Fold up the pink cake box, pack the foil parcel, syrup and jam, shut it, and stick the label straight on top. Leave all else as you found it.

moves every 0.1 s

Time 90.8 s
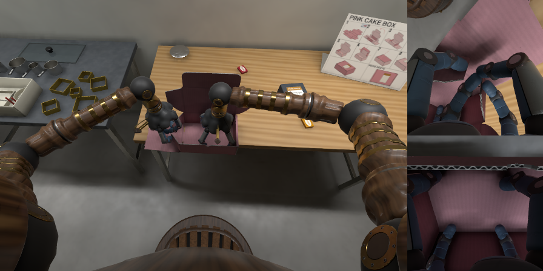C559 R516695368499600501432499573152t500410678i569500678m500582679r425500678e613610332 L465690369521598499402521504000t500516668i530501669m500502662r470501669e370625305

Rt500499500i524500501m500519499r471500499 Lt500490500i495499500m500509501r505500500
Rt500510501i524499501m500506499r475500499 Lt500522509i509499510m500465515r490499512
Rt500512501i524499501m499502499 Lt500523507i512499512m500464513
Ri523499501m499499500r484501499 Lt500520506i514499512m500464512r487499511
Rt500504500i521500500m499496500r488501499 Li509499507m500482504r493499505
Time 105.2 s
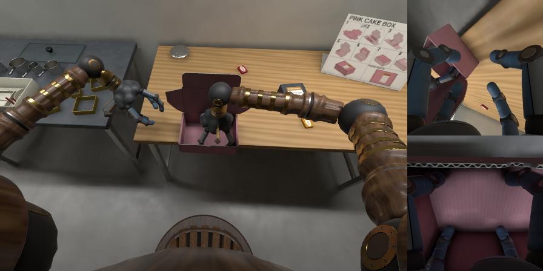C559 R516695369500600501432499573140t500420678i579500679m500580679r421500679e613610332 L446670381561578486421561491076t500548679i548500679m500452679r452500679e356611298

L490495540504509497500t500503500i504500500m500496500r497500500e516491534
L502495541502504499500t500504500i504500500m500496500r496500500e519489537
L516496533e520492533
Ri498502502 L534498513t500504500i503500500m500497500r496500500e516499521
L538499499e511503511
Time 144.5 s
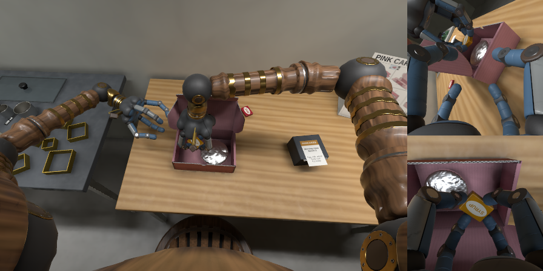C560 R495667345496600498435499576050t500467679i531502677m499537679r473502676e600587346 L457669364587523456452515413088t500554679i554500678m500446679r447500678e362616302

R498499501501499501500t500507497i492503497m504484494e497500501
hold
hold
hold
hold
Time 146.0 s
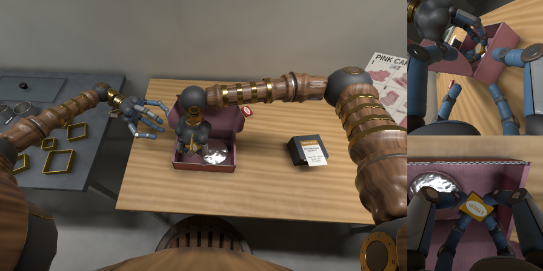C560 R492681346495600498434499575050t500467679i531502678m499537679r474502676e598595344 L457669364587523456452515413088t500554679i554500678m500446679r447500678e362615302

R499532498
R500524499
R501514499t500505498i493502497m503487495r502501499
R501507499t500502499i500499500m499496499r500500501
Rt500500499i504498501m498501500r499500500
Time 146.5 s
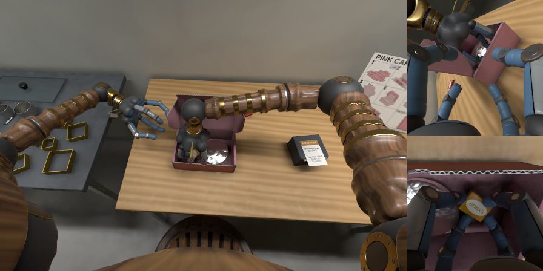C560 R491693345495600498434498575051t500466679i528504676m501536679r474503676e596601343 L457669364587523456452515413088t500554679i554500678m500446679r447500678e362616302

Rt500499500i505498502m498502500r498500500
R501501499t500499500i506499502m499503500r497500500
Rt500498500i505500501m499503500r497500500
Rt500495500i507500501m500505500r492499501
Rt500494500i508499501r489498502
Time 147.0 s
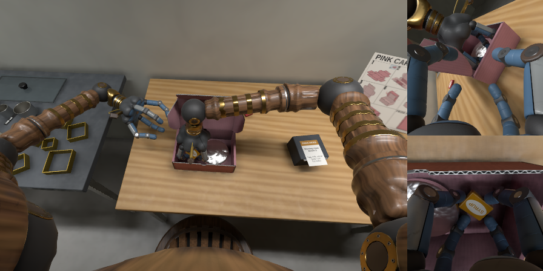C560 R491693346495600498434498575057t500463679i534502678m499540679r471503676e596601342 L457669364587523456452515413088t500554679i554500678m500446679r447500678e362616302

Ri507498501m500502500r490498502
Rr492498502
Rr494498502
Rr495498502
Rr496499501
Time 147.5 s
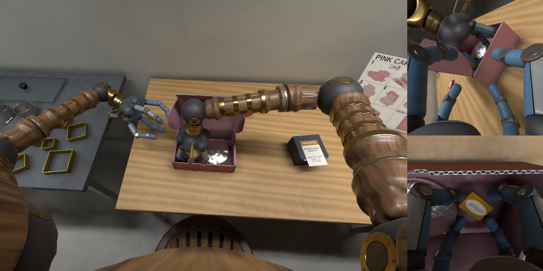C560 R491693346495600498434498575065t500458679i542500679m499543679r458500679e596601343 L457669364587523456452515413088t500554679i554500678m500446679r447500678e362616302

Rr497499501
R502487499
R503466500e504483505
R504451500r501500500e505473508
R505447499r502501499e506472507
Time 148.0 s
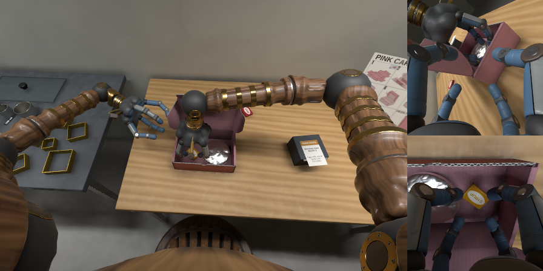C560 R492680346495600499434498575065t500458679i542500679m499543679r456499680e598594344 L457669364587523456452515413088t500554679i554500678m500446679r447500678e362616302

R512451495e512475503
R524458490500502499500
R535465485500503499500t500499500i501500500
R541470482499503499500
R543472482499503499500t500499500i502500500m501501500r499500500e539482484
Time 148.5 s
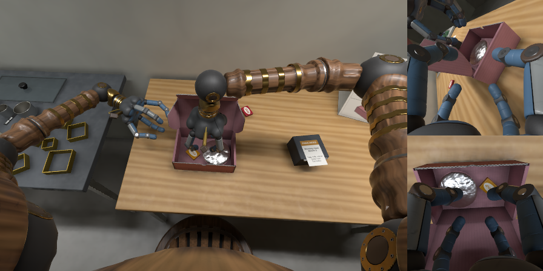C560 R506658340495600499437498577066t500457679i542500679m499543679r457500679e613583341 L457669364587523456453515413088t500554679i554500678m500446679r447500678e362616302

R544473482499503499500e540481481
R544473487500503499500e540481478
R545473493500503499500e539480475
R545472500499503499500t500499500i501500500r499500500
R545472505499502499500
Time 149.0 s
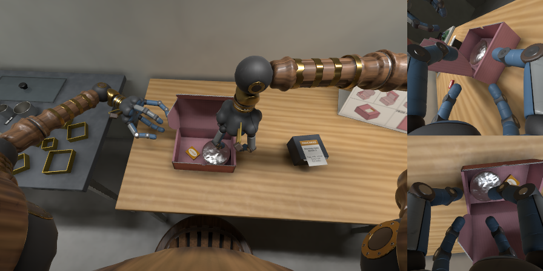C560 R529643336496600500441498581068t500457679i544500679m500544679r456500679e636572328 L456669364587523456453515413088t500554679i554500678m500446679r447500678e362616302

R545475511499502499500
R545480518
R542489526500502499500t500499500i501500500m500502500r499500500e524490473
R535500534500502499500e514494483
R528509541500502499500
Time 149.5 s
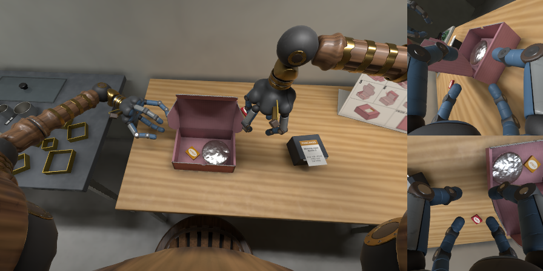C559 R551636349497600499444499583070t500455679i545500679m500545679r455500679e651566313 L456669364587523456453515413088t500554679i554500678m500446679r447500678e362616303

R522515544500502499500
R517520544501502499500t500499500i501500500r499500500
R513525543501502499500e490510511
R509529541501503499500
R505531540502503499500
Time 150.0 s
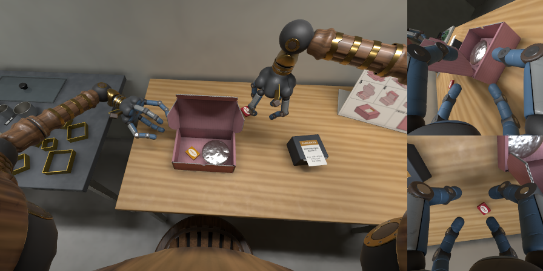C560 R561648373498600498447500585072t500454679i546500679m500546679r454500679e649572315 L456669364587523456452515413088t500554679i554500678m500446679r447500678e362616302

R501534539502503499500t500499500i501500500m500501500r499500500
R498535538502503499500e477517521
R494536537502503499500e475516522
R492536537502503499500e472519522
R491536536502504499500t500499500i501500500m500501500r499500500e470519522
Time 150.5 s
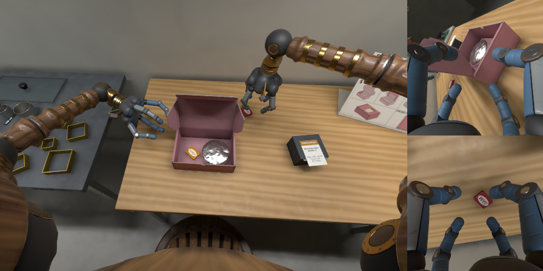C560 R560665392499600499451501587074t500453679i547500679m500546679r453500679e637581325 L456669364587523456452515413088t500554679i554500678m500446679r447500678e362615302

R490536536502504499500
R492528527
R495513512
hold
R500499498501501500500
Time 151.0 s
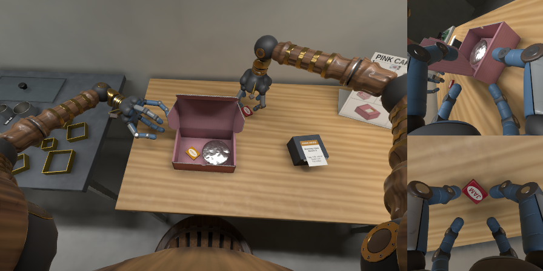C560 R557678405500600499455500589075t500453679i548500679m500547679r453500679e628587331 L456669364587523456452515413088t500554679i554500678m500446679r447500678e362615302

hold
hold
hold
R500513500500499500500
R500527501
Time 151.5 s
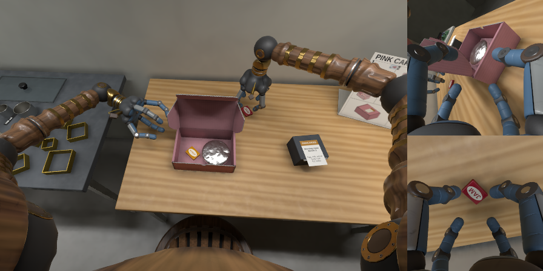C560 R557680406500600500455500589075t500452679i548500679m500547679r453500679e627588331 L456669364587523456452515413088t500554679i554500678m500446679r447500678e362616302

R500532501e489516502
R500530501501499500500t500503500i497500500m500496500r504500500e490514502
R500522499t500509500i491500500m500490500r509500500
R500512498t500513500i487500500m500487500r513500500
R501504499t500513500i487500500m500486500r513500500
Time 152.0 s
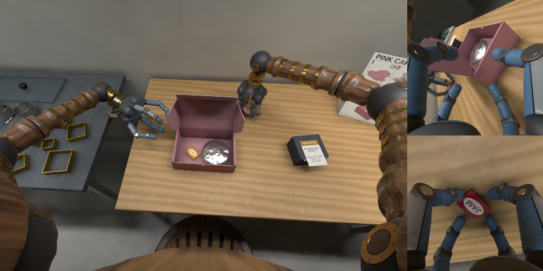C560 R556694406500600500454500589059t500461679i540500679m500539680r460500679e624595331 L456669364587523456452515413088t500554679i554500678m500446679r447500678e362615302

R501501499t500513499i487500499m500486499r513500499
Rt500500499i487500499m500498498r513500499
Rt500504497i497500498m500492496r503500498
Rt500508496i496500497m500487494r503500497
Rt500511496i493500495m500484494r506500495
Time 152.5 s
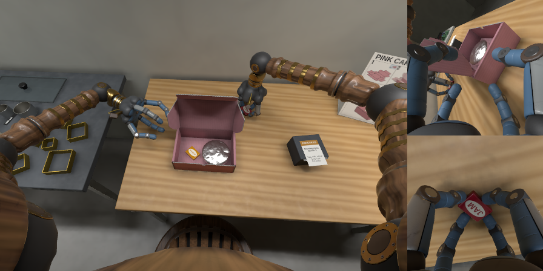C560 R556695406500600500454500589051t500465679i530500678m500535680r471500678e624595331 L456669364587523456452515413088t500554679i554500678m500446679r447500678e362616302

hold
R501498499
R501493499m500485494
R501486499
R500473499
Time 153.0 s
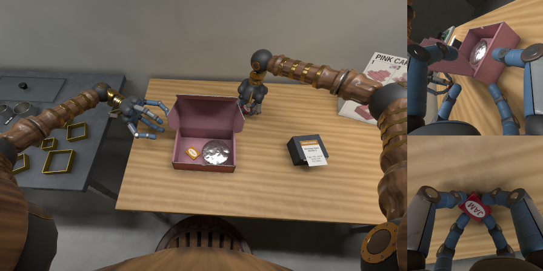C560 R557691406500600500454500589049t500466679i529500678m500535680r472500677e624594331 L456669364587523456452515413088t500554679i554500678m500446679r447500678e362616302

R500464499e504480504
R500474499e501485504
hold
hold
hold
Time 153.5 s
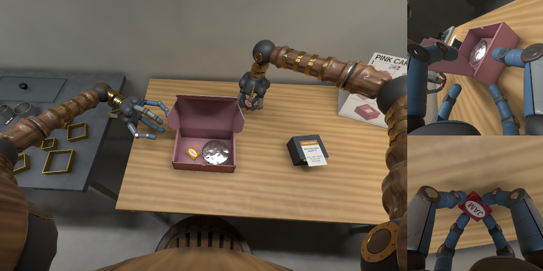C560 R556683406500600500454500589049t500466679i529500678m500535680r472500677e626589331 L456669364587523456452515413088t500554679i554500678m500446679r447500678e362616302

R504493477500499500500
R507485454500497501500e529496479
R510482445500497501500e534493474
R509483445499497501500e530493475
R508485446499497501500e527496474
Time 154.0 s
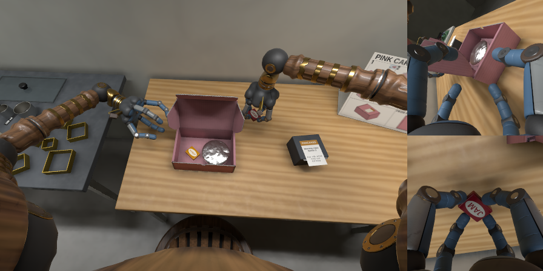C560 R560675383499600501450499587049t500466679i529500678m500535680r472500677e640586321 L456668364587523456453515413088t500554679i554500678m500446679r447500678e361616302

R508485447499496501500e525495474
R506484446499496501500r505500498e523493475
R503483445498497501500e520493477
R498483445498498501500e516494480
R494484446499498500500e513494484
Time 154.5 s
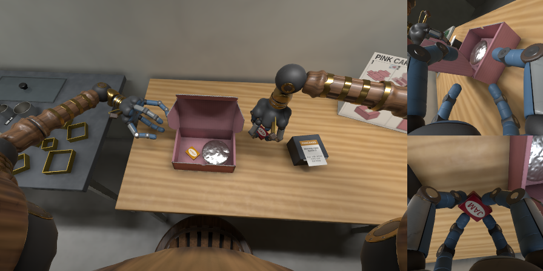C560 R561666354498600501445498584049t500466679i529500678m500535680r472500677e654582306 L456669364587523456453515413088t500554679i554500678m500446679r447500678e362616303

R490485446499498500500
R486485448498498500500
R476489454498498501500
R465494462499498501500
R454498479499497500500e469510540
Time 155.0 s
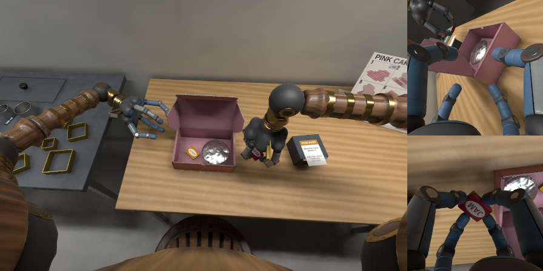C559 R548661330497600500442498582049t500466679i529500678m500535680r472500677e653584306 L456669364587523456452515413088t500554679i554500678m500446679r447500678e362616303

R447500497e457511550
R444502506499498501500e451513548
R445503509499497501500
R447504510500497501500t500510496i494500497m501484493r505501498
R448504512501498501500
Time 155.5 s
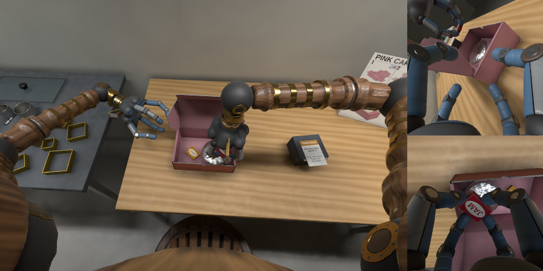C560 R518663334497600498438500579049t500466679i529500678m500535679r472500677e627590331 L456669364587523456452515413088t500554679i554500678m500446679r447500678e362616302

R450506517501497502500e453508527
R451509522500497502500e455504524
R453511524500497502500
R457510523501496502500
R474505514
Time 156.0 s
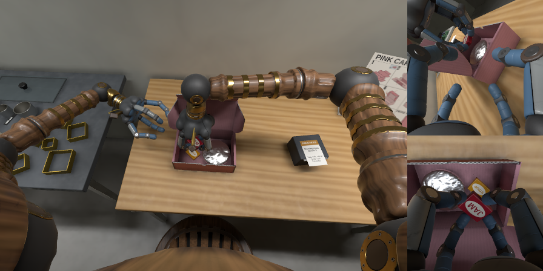C560 R494667344496600498434499575049t500466679i530500678m501535679r472500677e601593344 L457669364587523456452515413088t500554679i554500678m500446679r447500678e362616302

R493501504
hold
hold
hold
hold
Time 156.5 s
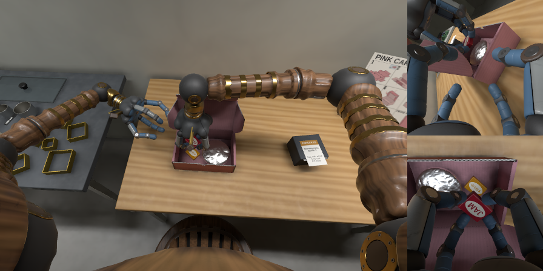C560 R492668346495600499434498575049t500466679i530500678m501535679r472500677e599594344 L457669364587523456452515413088t500554679i554500678m500446679r447500678e362616302

R500518500
R499537499m500484493r504500498e497517495
R499544498e495520494
R499541499e495520494
R500529498
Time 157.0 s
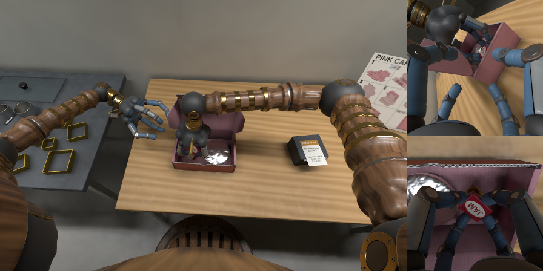C560 R491687346495600498434498575049t500466679i530500677m500534679r472500677e598602342 L457669364587523456452515413088t500554679i554500678m500446679r447500678e362615302

R500516498t500508497i496500498m500488495r503500499
R501506499t500503499i499500500m500496499r501500500
R501502499t500499500i501500500m500501500r499500500
Rt500499500i501500500m500501500r499500500
Rt500498500i502500500m500501500r498500500
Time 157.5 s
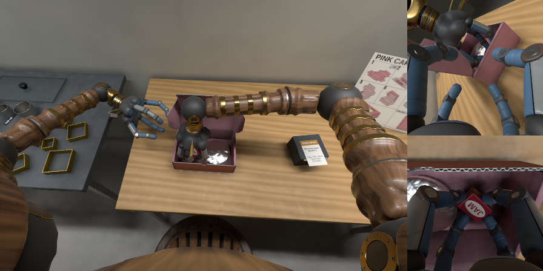C560 R491690346495600499434498575053t500464679i531500678m500537680r470500678e598605341 L457669364587523456453515413088t500554679i554500678m500446679r447500678e362615302

Rt500498500i502500500m500502500r497500500
Rt500495499i507500500m500505499r492500500
Rt500494499i509500500m500506499r490500500
Rt500496500i508500501m500504500r491500501
Ri505500501m500502500
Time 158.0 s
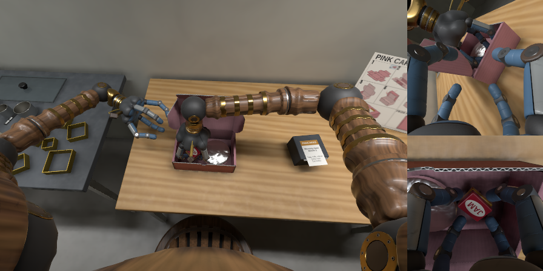C560 R491690346495600499434498575066t500457679i540500678m500542679r460500678e598605341 L457669364587523456452515413088t500554679i554500678m500446679r447500678e362616302

R501496499
R502478499
R503458499i501500500r499500500e505479507
R507449497499500502500e511476505
R512452494497501504500t500499500i502500500m500501500r498500500e521478500
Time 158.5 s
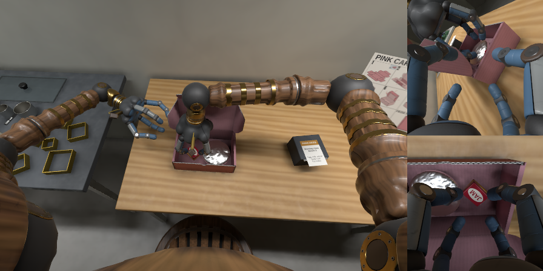C560 R492675345494600498434497575066t500457679i542500679m500543679r458500679e601598342 L457669364587523456453515413088t500554679i554500678m500446679r447500678e362616302

R523462485495502510500e543474490
R533472476492502515500t500498500i503500500m500502500r497500500e565465479
R539479471490502518500e572463468
R540482470489503519500e573464458
R541484470489503519500t500498500i502500500m500502500r498500500e569466450
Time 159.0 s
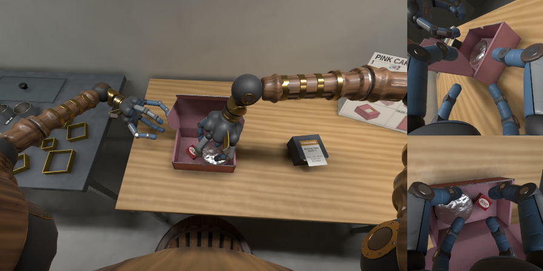C560 R510659331464592484439490579070t500455679i545500679m500545679r455500679e633580329 L456669364587523456453515413088t500554679i554500678m500446679r447500678e362616302

R542485471489503519500e564468443
R544493477490503518500t500498500i502500500m500502500r498500500e556481438
R546502485492502516500i501500500m500501500r499500500e548508432
R548510492493502514500t500498500i502500500m500503500r498500500e539529429
R549515496493502512500t500500499i501500500m500501500r499500500e528536433
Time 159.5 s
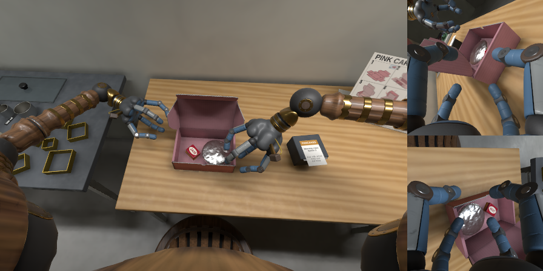C560 R533658323438574474447485583076t500452679i547500679m500548679r453500679e662576294 L456669364587523456453515413088t500554679i554500678m500446679r447500678e362616303

R546521504493501511500t500497500i503500500m500503500r497500500e517536446
R541525514494501511500t500499500i501500500m500501500r499500500e505539462
R534523527493502512500t500497500i503500500m500503500r497500500e495541481
R526517538493502513500t500499500i501500500m500501500r499500500e487539501
R517511546492502514500t500497500i503500500m500503500r497500500e481538516
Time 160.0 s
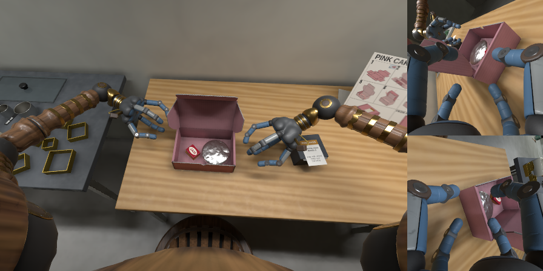C559 R552668337422553468454484587081t500450679i550500679m500550679r450500679e664597276 L456669364587523456453515413088t500554679i554500678m500446679r447500678e362616303

R509506549491502516500t500499500i501500500m500501500r499500500e474539526
R502503549491503518500t500497500i503500500m500503500r497500500e469539531
R497503548490503519500e464538534
R496503532493502514500t500498500e471528526
R497501512r499500500
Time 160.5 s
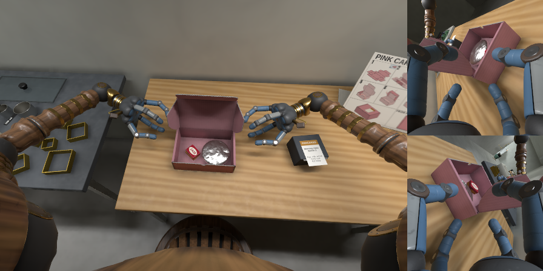C560 R552669358409523465462485591087t500447679i553500679m500553679r447500679e649616289 L456669364587523456452515413088t500554679i554500678m500446679r447500678e362616302

hold
R499499498500501500500
hold
hold
hold
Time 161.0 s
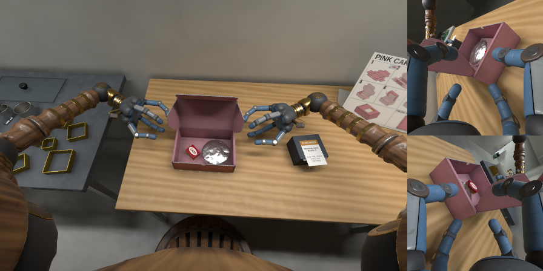C560 R552669359409523466462485591087t500446679i553500679m500553679r447500679e649617289 L456669364587523456452515413088t500554679i554500678m500446679r447500678e362616303

hold
R499499500
hold
hold
R481499503496500500500 L519499500496500500500
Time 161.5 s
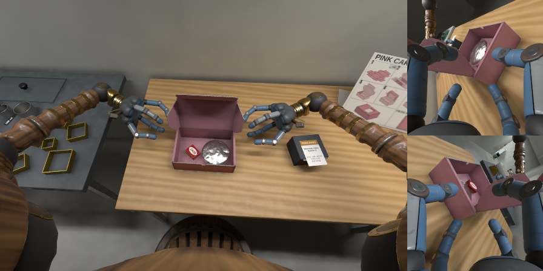C560 R551668359409523466463486592087t500446679i553500679m500553679r447500679e649617290 L457669364587523456453515413088t500554679i554500678m500446679r447500678e362616303

R463499506494500500500e484506521 L537499501493499500500e516506516
R465500504e486505517 L535500500
R478499500502500500500e493503508 L522500497502500500500
R486499496507500500500i501500500e499502499 L514499494508500500500
R491499493512501499500e504501493 L509499492512500500500i500500501
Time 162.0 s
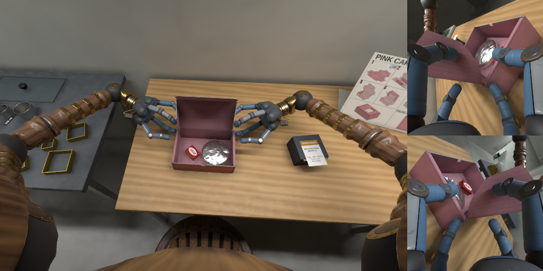C560 R538669360409524466462484591087t500446679i553500679m500553679r447497678e644618295 L470669363587524457453516413088t500553679i553500678m500446679r447504678e365617306

R493500489519501500500e508503483 L506500488519500498500
R494501486525500500500i501501500r499505501 L504501486524499497500i501499501r499495502
R495503485526500500500 L504503485525499496500
R495504486525500501500r498507502 L503504486525500496500r498493502e492512471
R495506487524500501500m500500499 L504506487525501496500m501501500r497493502e494512471
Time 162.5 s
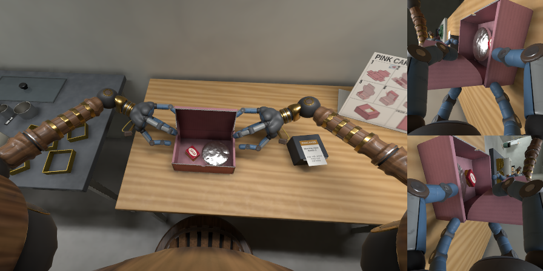C559 R537671355409538482462447576088t500446679i554500679m499554679r448495677e651620281 L470671358588538472455553428089t500554679i554500679m499445679r448506678e358620292

R495507488525499501500m501500499r497508502e502513471 L504507487525501496500r497492502e497515469
R495508488524499500500m501499499r496509503e500513473 L504508488524501497500m502502500r496491503e499517469
R495509490523499500500r495510503e498514474 L504508489523501497500m502503500r495490503e501516472
R495509491522498501500r495511503 L505509490522502497500r494489503
R495509492520497500500m502497500r493512503 L505509491520503497500m503504500r493488503
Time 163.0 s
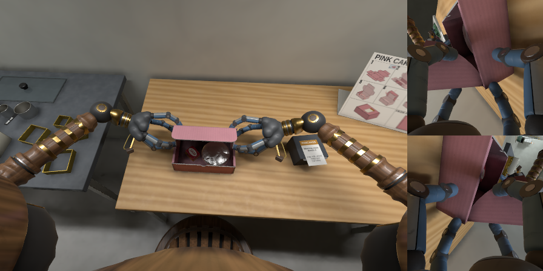C559 R537676351410544500461421547091t500446679i554500679m499557679r450497678e653626264 L470676355589544491457579457090t500554679i554500679m498443679r450504678e355626274

R496507494516491497500 L503507494516509501500m504505500r492488503
R498504497511485494500m503495499r492511502 L502505497512515505500m505506499r491487503
R499504499507481491500r492511502 L502504499509519508500m505506499r490487503
R499503500506480489500m503494499r491511502e503476547 L501503500507520510500m505506499r489487503e500477546
R498502499505480488500m503494499r490510503 L502503499506520512500r488488503
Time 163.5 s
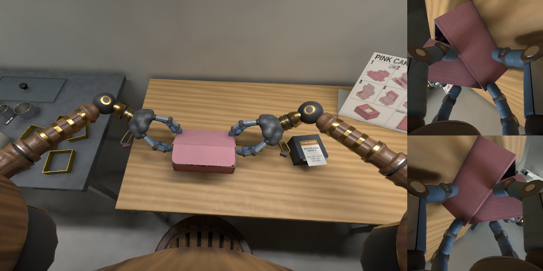C559 R540678351420559487439423520089t500446679i554500679m500555679r450500678e654620273 L467678354578559478438577486090t500554679i554499679m499444680r451500678e355621282

R498503499503480486500r489510503 L502503499505520513500i500501500m505507498r486489503
R497503499503481485500r488509503 L503503498505519515500r485490503
R496503499502484486500m502495499 L504503498504517514500m503507498r484491504
R499502497500493496500m501496499r487507504e496491518 L501502497501507504500r484492503
R503498495498502506500t500498500i501500500m500498499r485507503 L498501496498498494500t500502500i501500500m501504499r481493503e500509492
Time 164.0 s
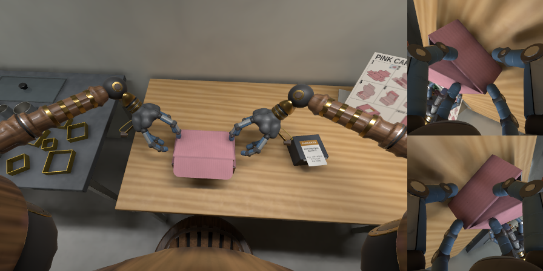C560 R542679350436573476424435505086t500446679i554500679m502552678r447503679e654607290 L465679354562572469425566503086t500554679i554500679m503448678r448497679e355609298

R512482494497505505500r485506503 L498498499499497495500t500508500i507500500m500496500r475493502
R518466495497504499500t500498500i502500500m499503500r489505501e513479493 L500495504502501500500t500502500i501500500m499500500r483495502
R515466497495508493500t500498500i502500500m499506501r497500500 L503496508502505498500t500505500i505500500m499494500r490500500
R506474497492514489500t500497500i503500500m499507501r505494498 L504499510499508493500t500501500i502500500r508507499
R501478496491518488500i503500500r507493498 L506500509493512492500m498495500r511508498
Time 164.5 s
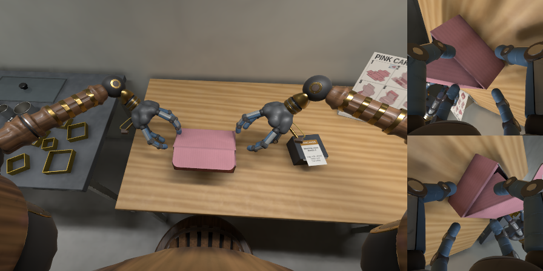C559 R548665349438577481422444526095t500442679i557500679m501557679r437504680e661597286 L466677358566566464431572506098t500560679i559500679m502442678r432496681e357612299

R500478496492518488500t500497500i504500500m499504500r504495498 L508498507488515493500r511505498
R499479496492518488500e505462513 L506497504491510496500
R499479495492518488500t500498500i503500500m500503500r499499500 Lm499499500
R496478494493518488500t500498500 L500499498
R492477494493517487500t500497500i503500500m500503500r498500500 Lm500500501
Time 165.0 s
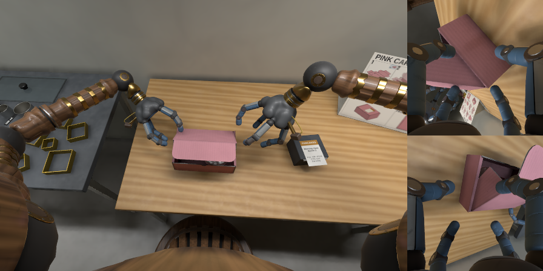C560 R547655347451586488425466557101t500440679i561500679m500560679r439500679e663576292 L468677359564558450436576507100t500560679i559500679m499440678r440499679e365614309

R485478493494517486500t500497500m500503500r497500500
R477478492496516485500e478456543
R465480490499510485500t500497500i503500500m500503500r497500500e466457553 Lm501502500
R454484488502505486500m500503500e452464561
R449487487504502486500t500497500i504500500m500503500r497500500e444484562
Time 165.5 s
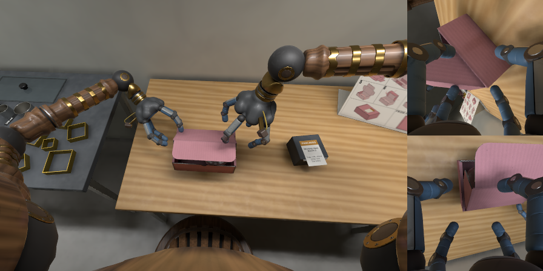C560 R533645343475597494435488575109t500435679i564500679m500564679r436500679e647553317 L468677359564558450436577506101t500560679i559500679m500439679r440499679e365614309

R449488487505501487500m500503500e442512557
R450493486505500489500t500497500i503500500m500503500r497500500e439534552 Lm500503500e501498503
R451499486505500490500t500498500e435542546
R452506485506500491500t500497500i503500500m500503500r497500500e427527541 Lm501504499
R454511484506500492500r497500500
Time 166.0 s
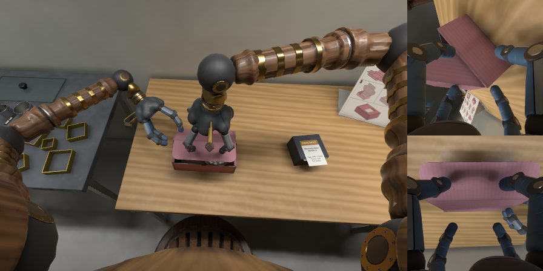C560 R506642336496600503433495574116t500432679i568500679m500568679r432500679e612565344 L468676359564558450436576506101t500560679i559500679m500439679r440499679e365613309

R470508488504500495500
R490502495
hold
hold
hold
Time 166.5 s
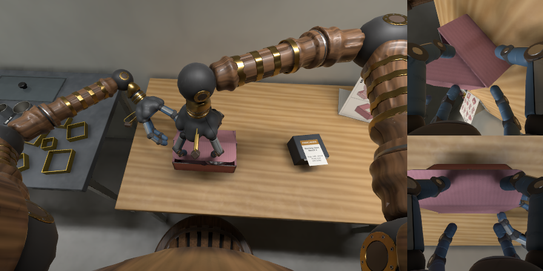C560 R499644333501600507433495574119t500431679i569500679m500569679r430500679e599564349 L468676359564558450436576506098t500560679i559500679m500442678r440499679e365613310

hold
R501507499 L501498498497500499500t500501500i501500500m500500501r499501500
R503515499 L502497498494500499500
R503517503502500500500 L503498499m500498501
R503516508503500500500 L502499499499500500500m500498500
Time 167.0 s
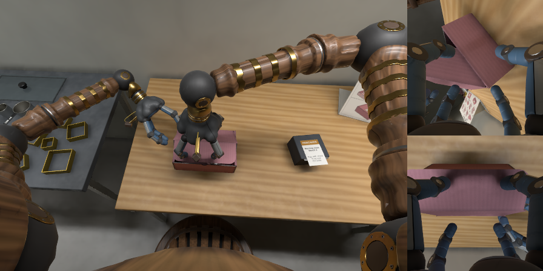C560 R499649334501600508433495574119t500431679i570500679m500569679r430500679e600568349 L469675359565555447437577502100t500560679i560500679m500441679r439500679e367613311

R502516513501500500500 L501499499
R502515517498501500500i499500500e506508497
R503513520e504503498
R503511520
R502506513i497502500 Lr502499500
